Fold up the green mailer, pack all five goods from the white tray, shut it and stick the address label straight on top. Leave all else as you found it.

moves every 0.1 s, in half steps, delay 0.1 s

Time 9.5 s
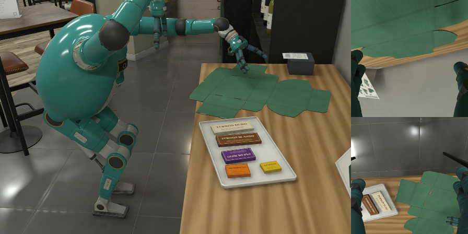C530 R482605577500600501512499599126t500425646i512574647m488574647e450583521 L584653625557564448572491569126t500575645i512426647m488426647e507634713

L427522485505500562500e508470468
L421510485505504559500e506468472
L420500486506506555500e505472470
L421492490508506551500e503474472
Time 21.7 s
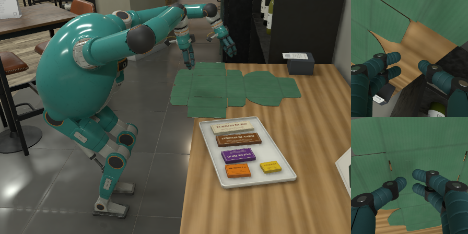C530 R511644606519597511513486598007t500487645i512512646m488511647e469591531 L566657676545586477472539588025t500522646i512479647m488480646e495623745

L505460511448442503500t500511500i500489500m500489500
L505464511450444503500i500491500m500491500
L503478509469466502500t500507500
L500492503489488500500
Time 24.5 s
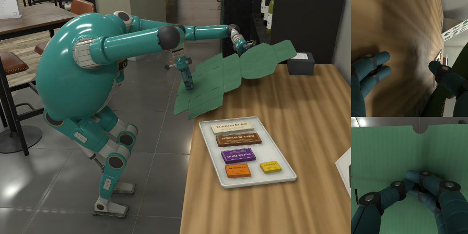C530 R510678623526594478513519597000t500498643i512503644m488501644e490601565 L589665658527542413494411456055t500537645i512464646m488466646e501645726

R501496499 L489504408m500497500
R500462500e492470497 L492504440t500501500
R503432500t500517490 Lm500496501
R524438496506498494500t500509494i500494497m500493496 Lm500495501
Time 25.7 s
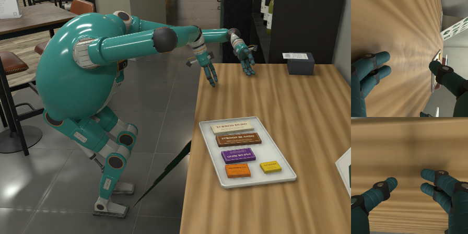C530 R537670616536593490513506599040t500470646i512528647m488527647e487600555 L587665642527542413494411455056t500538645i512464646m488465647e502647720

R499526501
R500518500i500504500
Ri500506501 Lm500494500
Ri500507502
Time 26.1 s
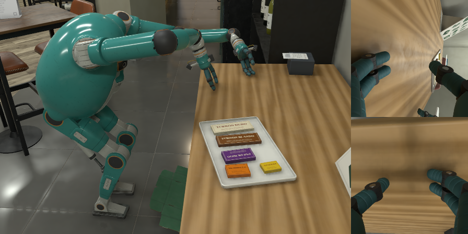C530 R537673616537592491513505599056t500461645i512533645m488537647e488602555 L587665642527541413494411456057t500538645i512464646m488464647e502647720

Ri500508502
Ri500509502
Ri500510503
Ri500511503 Lm500494499
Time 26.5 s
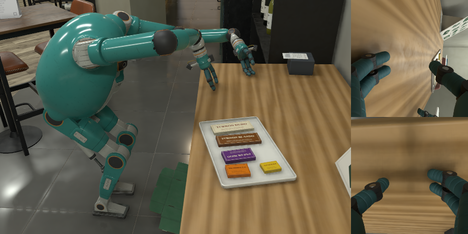C530 R537673616537592491513504599057t500461645i512533645m488538647e488602555 L587665642527541413494411456057t500538645i512464646m488464647e502647720

R499504499i500512503 L497492503503502500500
R499470499i500512503 L487452507506506494500
R494442500499506501500t500501500m500499500 L477422514512516483500t500499500i500501500m500499500e504454533
R483446491506520500500i500499500 L467438521527536465500t500495499i500504499m500507500
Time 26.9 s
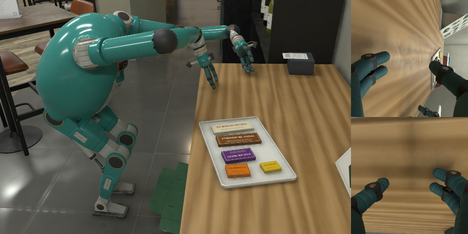C530 R537668616536593490513505599062t500461645i512543648m488538647e487601555 L585658643525543413490412453059t500538645i512464646m488459646e502645722

R472472483511534500500t500502500i500496499m500498500 L464472526542552448500t500496500i500504500m500505501
R471486478513540502500t500502500i500502499e488486481 L466488528546558441500t500497500m500505500
R472488480513540502500t500508499i500499499m500494499e486484480 L466488531546560438500t500497500i500503500m500505500
R472486480513540502500t500501500i500496499m500499500 L463488531546560441500i500502500m500505500
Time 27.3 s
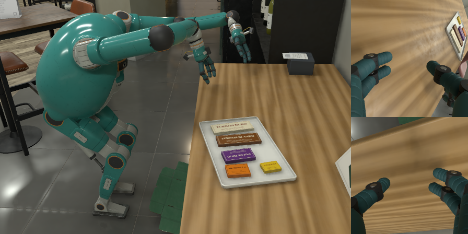C530 R532662612533594489537498593059t500463645i512543647m488536647e485596551 L577652649514561422441442444050t500534645i512468646m488465646e503635726

R469486480513540502500t500501500i500495499m500499500 L463486528546560441500t500496500i500504500m500505500
R469488477513540502500i500495500 L463490528549560441500t500500501i500500501m500501500
R471488478513540502500t500501500i500495500m500499500 L463490528548560440500t500495499i500504499m500504499
R471486478513540502500i500495500 L463490528546560441500t500496500i500504500m500505500
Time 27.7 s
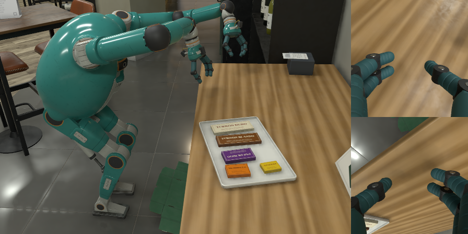C530 R525659608529595489563490577053t500465645i512538646m488534646e481594546 L569650656516579441405495468044t500531646i512470647m488469646e503628730

R469486480513542502500t500502500i500495500m500498500 L461488529546560441500t500494499i500505499m500504500
R469488480513540502500t500504500i500498500m500497500e479486476 L461490529546558441500t500500501i500500501m500499501
R471488478513540502500t500501500m500499500 L460492528546558441500t500496501i500504501m500504501
R471486478514540500500t500502500i500498500m500498500 L460492528548558440500m500504500e471474548
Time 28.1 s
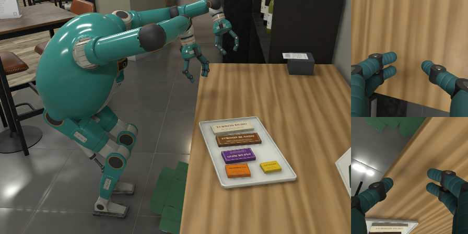C530 R518656603524597490583485554047t500468645i512533647m488532646e478593541 L561649662532586460410541517037t500527645i512473646m488473647e499624739

R471486478514540500500i500499500m500499500 L453494526546562447500t500495500i500505500m500505500
R471486478513540502500t500502500i500498500 L432496519544568463500t500496500i500505500m500506500
R472486480513540502500t500501500i500499500 L409500510546574481500t500494500i500506500m500505500
R471488478514540503500t500502500i500498500m500499500 L388504502547580496500i500506500m500505500
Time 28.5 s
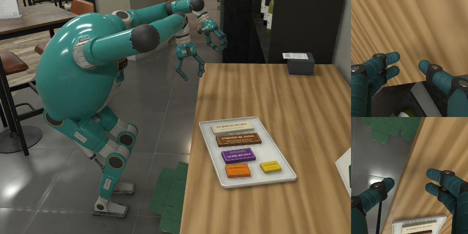C530 R512653598521598493595482524044t500469645i512532647m488531646e472591535 L548648667545584470450552569026t500521646i512479647m488479647e492619749

R469488477514540503500t500506499i500495499m500495499 L376506498548582506500t500494500i500506500m500506500
R471488478513540502500t500501500i500496500m500497500 L371506494548582509500t500495500i500506500m500505500
R473488481511536500500t500504499i500496499m500496499e469488477 L387506495544572508500m500505500e514476483
R485494490507520502500t500498501i500499501m500500501e482492487 L435504499525542506500t500495499i500504499m500503499
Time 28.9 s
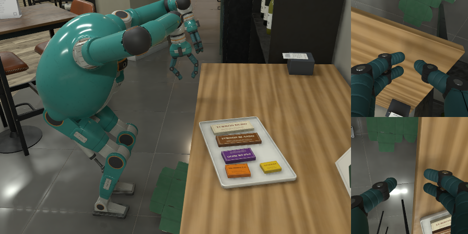C530 R506651594518598497598482493038t500473645i512528646m488528646e466591528 L521649667528594480501521598012t500515646i512486647m488485647e491614750

Lt500499500i500501500m500503500
hold
Rt500499500 L501500499t500501500
hold
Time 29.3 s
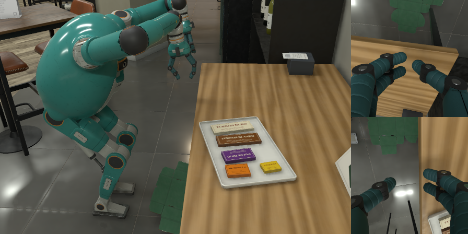C530 R504650593517599498598483487039t500471646i512528647m488528647e464590527 L516650668524596483513514598008t500513646i512488647m488488647e492612749

hold
R500498500 L499498499
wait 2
L501500499
hold
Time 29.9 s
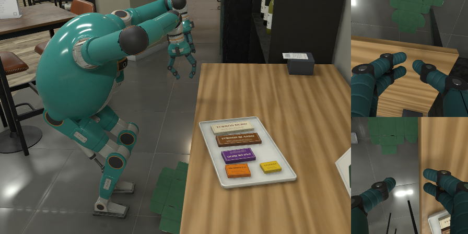C530 R504650593517599498598483488039t500471646i512528647m488528647e464590527 L516649667524596483512514598008t500513645i512488647m488488647e492612748

L500500500
B497503499
B490509497
B481517494
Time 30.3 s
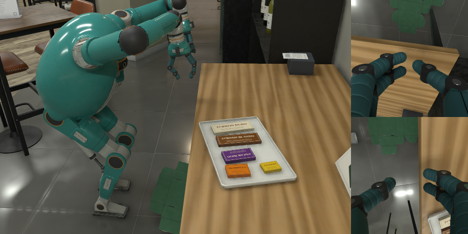C530 R504650593517599498598483487039t500471646i512528647m488528647e463590527 L516649667524596483512514598008t500513645i512488647m488488647e492612748

R496496504499500499500 B472524492
B466529490
B463532489
B463532488
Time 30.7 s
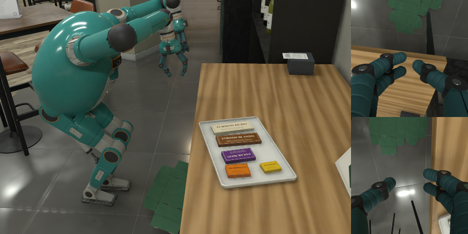C530 R493650602517598497597483485039t500471646i512528647m488528647e451590536 L507649675524596483515514598008t500513645i512488647m488488647e485612757

B465530489
B469527490
B476521492
B484514495
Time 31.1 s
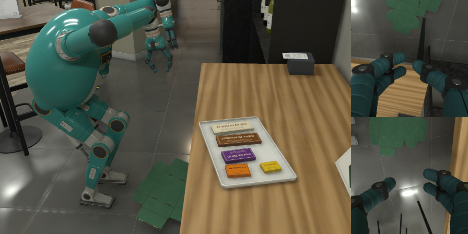C530 R478650614517598497597482482039t500471646i512528647m488528647e434590549 L494649687523596482518514597008t500513645i512488647m488488647e475612769

hold
hold
hold
hold
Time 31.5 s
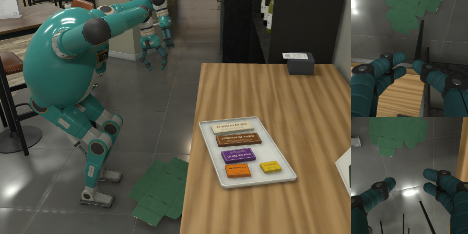C530 R474650617517598496597482481039t500471646i512528647m488528647e430590553 L491649690523596482519514597008t500513645i512488647m488488647e472612773

hold
hold
hold
hold
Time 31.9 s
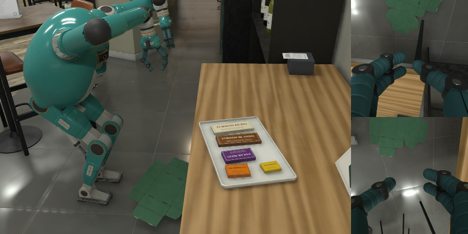C530 R474650617517598497597483481039t500471646i512528647m488528647e430590553 L491649690523596482519514597008t500513645i512488647m488488647e472612772

R500504500 L500504500
R500512500e507526496 L500512500e504520499
R500522500e511544495 L500522500e507536496
R500530500e511552495 L500530500e507544496
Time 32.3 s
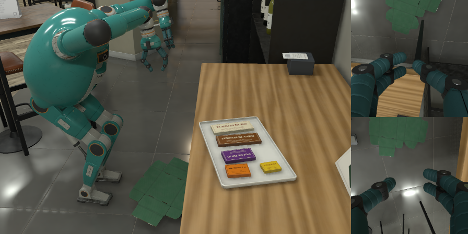C530 R474651617517598497597482481039t500471646i512528647m488528647e430592553 L491650690523596482519514597008t500513645i512488647m488488647e473614772

R500534500e513556496 L500534500e510548496
R500542500e514562495 L500542500e510552496
R500550500501500501500e514562495 L500550500501500501500e510554499
R500548500e513558496 L501548499e510552499
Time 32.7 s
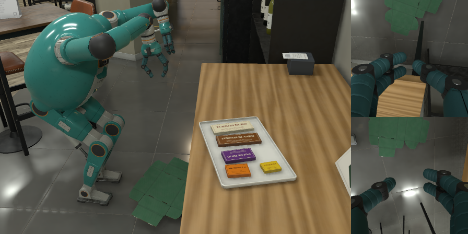C530 R474659617517598497597483481039t500471646i512528647m488528647e433604552 L491658690523596482519514597008t500513645i512488647m488488647e474624772

R501544501e511556497 L501544499e508552500
R500542500e513556499 L500540500e508548500
R500540500e511552497 L500540500e508546500
R500540500e511552497 L500540500e508548500
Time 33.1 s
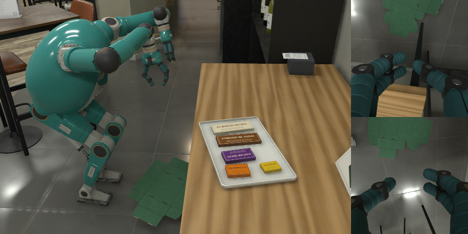C530 R474669617516599497597483481039t500471646i512528647m488528647e435617550 L491668690522596482519514597008t500513645i512488647m488488647e476635771

R500540500e513550499 L500540500499500501500e508548500
R500542500e514554497 L500542500e510550499
R500544500e514558497 L500544500e513552496
R500546500e517560497 L501546499e513554496
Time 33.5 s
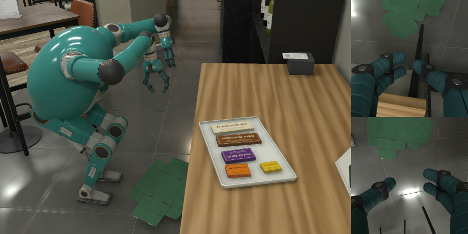C530 R475678617516599497597483481039t500471646i512528647m488528647e438628550 L491677690522596482519514597008t500513645i512488647m488488647e478646771

R501544499e516556499 L501542499e513552496
R501540501e516552499 L500540500e513548496
R501542501e516554499 L500542500e513550496
R500542500e516554499 L501542501e513550496
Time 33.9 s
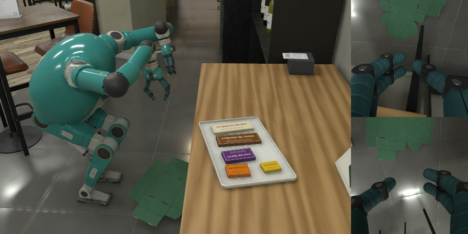C530 R475687617517599497597483481039t500471646i512528647m488528647e441640549 L491687690522596482519514597008t500513645i512488647m488488647e481657770

R500540500e516552499 L500540500e514548495
R500542500e517556497 L500542500e516550493
R501544499e518560499 L500544500e516552493
R500544500e518558499 L500544500e516552493
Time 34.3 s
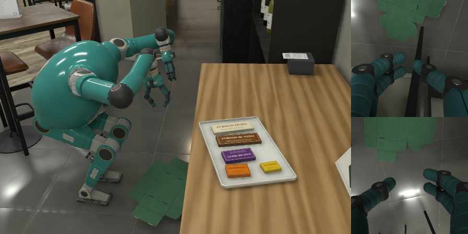C530 R475697617517599497597483481039t500471646i512528647m488528647e444652548 L491696690522596482519514597008t500513645i512488647m488488647e484668769

R500542500e518556499 L500542500e516550493
R500540500e518554499 L500540500e516550493
R500538500e517552500 L500540500e516548493
R499540501e517552500 L500540500e516546493
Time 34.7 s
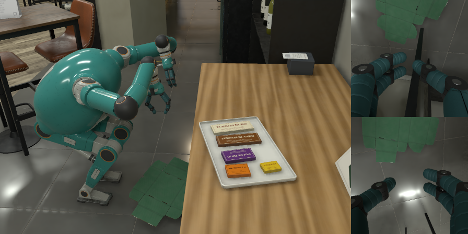C530 R475706617517599497597483481039t500471646i512528647m488528647e448665548 L492705690522596482518514597008t500513645i512488647m488488647e487679768

R499540501e518552502 L499540499e516546493
R500542500e517552500 L499540499e514546495
R500538500e514548500 L500538500e513542496
R499540501e514548500 L499538501e511542497
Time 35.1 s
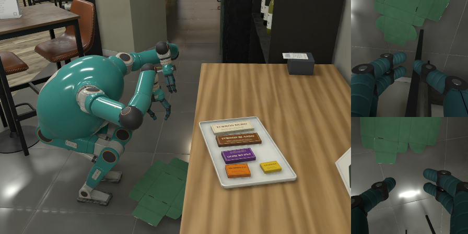C530 R475714617517599497597483481039t500471646i512528647m488528647e452676548 L491714690522596482519514597008t500513645i512488647m488488647e491689767

R499538501e514546500 L499538501500500497500e509540497
R500534500e511542500 L500536500e507534499
R500528500e508534500 L500528500e506530500
R500522500e507526502 L500520500e503520500
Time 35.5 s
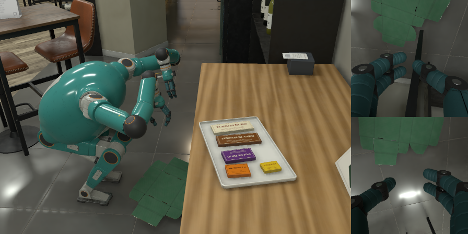C530 R475722617517599497597483481039t500471646i512528647m488528647e454686548 L491722690523595482519514597008t500513645i512488647m488488647e493698766

R500514500e504520501 L499514499e501512499
R499508501e503512500 Le500504500
L499504501
R500500500
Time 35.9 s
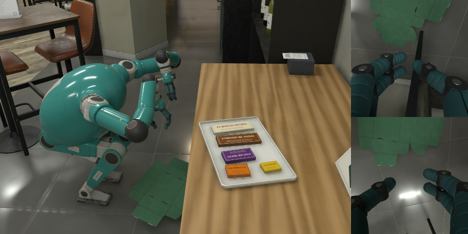C530 R474726617516599497597483481039t500471646i512528647m488528647e455690548 L491725690523596482519514597008t500513645i512488647m488488647e493700766

hold
hold
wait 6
R514516492499460499500e475496480 L518528524496508510500t500505500i500496500m500495500e458498560
R529530483499420501500e458506465 L537558550490516521500t500504500m500496500e416498606
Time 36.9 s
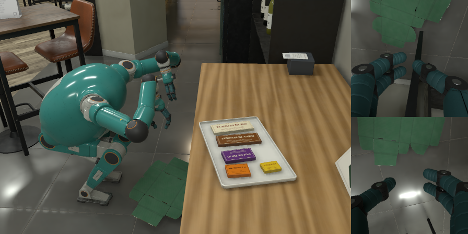C530 R474726617516599497597483481039t500471646i512528647m488528647e456690548 L491725690523596482519514597008t500513645i512488647m488488647e493700767

R533534479497404503500 L546570562487518524500t500509500i500492500m500491500e404492607
R534534478499402501500 L544570560486518522500t500503500i500497500m500497500
R536536479499402501500 L544570560487518521500t500509500i500490500m500490500
R533538479499404501500t500499500i500501500 L540570559488518522500t500503500i500496500m500496500
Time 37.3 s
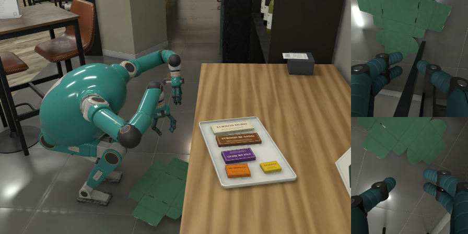C530 R481732613515599506588484544039t500471646i512528647m488528647e447693542 L499739701504596472527526593022t500520645i512482647m488481647e475699787

R523548481500414500500 L529576556487514518500t500509500i500491500m500491500
R507562482503432500500t500498500i500503500m500502500 L518580553484508515500t500503500i500497500m500497500
R482588484506460500500t500498500 L508584551484504512500t500507500i500493500m500493500
R459612484508486500500t500497500i500504500m500504500e440520469 L499588548484502512500t500503500i500497500m500497500
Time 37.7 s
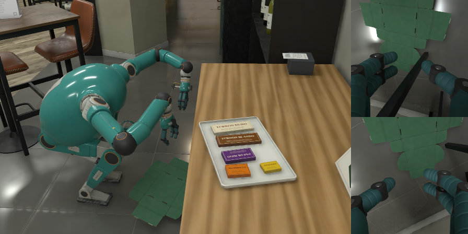C530 R486743610508599515547483587041t500470646i512529647m488528647e443699539 L505755713487592462531540586036t500527646i512474647m488474647e466699793

R448622484508498500500t500497500 L496588545484500510500t500506500i500494500m500494500
R447620482511500500500t500497500i500503500m500503500 L496588545484500510500t500503500i500497500m500497500
R447622482511500500500t500497500i500503500m500503500 L495588547483500511500t500505500i500495500m500495500e484540507
R444622479511500500500t500497500m500503500 L494590545483500511500t500503500e490548501
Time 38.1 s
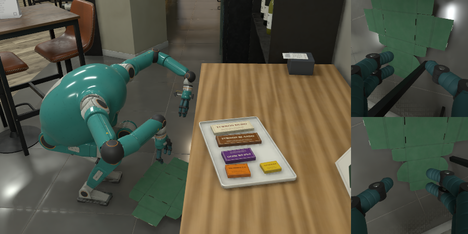C530 R476768607507597522541477588048t500467646i512532647m488532647e429704533 L505773722479585451528553580047t500532646i512469647m488469647e462703796

R434612466517500497500 L495590541483500511500t500504500i500496500m500496500
R424602451524500493500i500501500 L494592537486500511500t500502500
R420596446527502491500 L490592530491502508500
R423592449527502491500t500499500i500501500m500501500 L488590522494502506500
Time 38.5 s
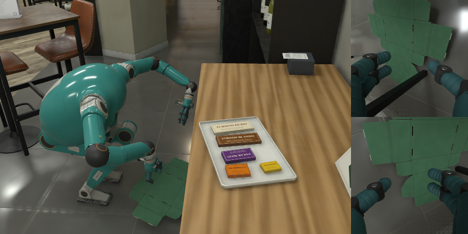C530 R462792600508593535541465584053t500464645i512534647m488535647e415703529 L503792731472575441522565572054t500536646i512465647m488465647e459717795

R437574458523500492500 L491574514497502503500
R454554470517500495500 L493554510499502501500
R464544477513500496500 L494542508499502501500
R464542480513500496500 L494542508499500504500
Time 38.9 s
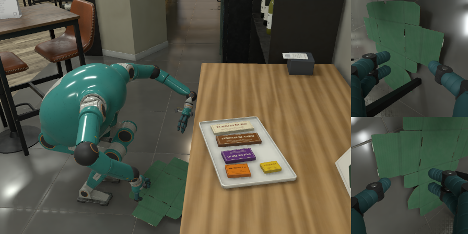C530 R449808591514586549540449577054t500464645i512535647m488535647e407701528 L502808735468572438522569569055t500536646i512465647m488465647e459729791

R464544480514500495500 L496544507
R466546480514500495500 L494544508499502501500e506526483
R465550481516500496500 L494546508499502501500e506526480
R466550482517500495500 L494546508497500503500e506530477
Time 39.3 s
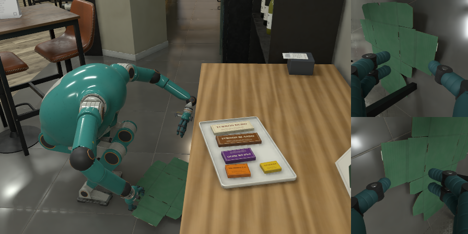C530 R441817586517580557539441571054t500464645i512535647m488535647e401708527 L500818737466570437520570568055t500536646i512464647m488465647e459736788

R461560480520500492500e416582520 L493554510499500504500
R448582472526500492500e405612540 L491570514499502504500
R442582472524502493500 L490570513497502503500
R468546487514502495500 L494540506
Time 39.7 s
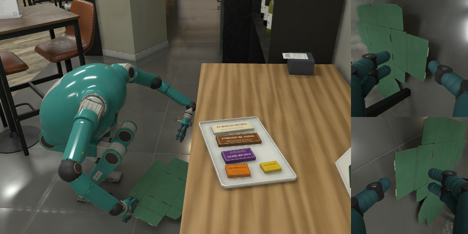C530 R433831581521570568536429561054t500464645i512535647m488535647e384726532 L499830739464568436519572567055t500536646i512464647m488465647e461745780

R492514497 L499512501
hold
hold
hold
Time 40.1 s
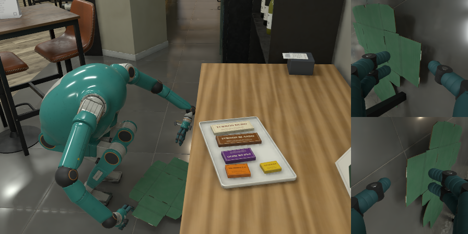C530 R429837580523565573534425556054t500464645i512535647m488535647e379734536 L498835740464567436519573566055t500536646i512464647m488465647e462748776

hold
L501500501
hold
hold
R510516524496516510500e494508506 L495528483504486507500
